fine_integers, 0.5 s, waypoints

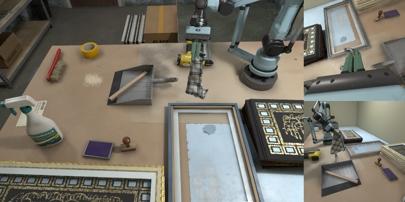R 310 -173 216, 56 43 -71, 60 -80 0, 7. Camera 904 262 776, -41 -52 -75, -74 67 -5
30956,-17321,21584,-25586,-8601,-10523,654

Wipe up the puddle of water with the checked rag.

31022,-17191,22375,-25460,-8686,-10615,497
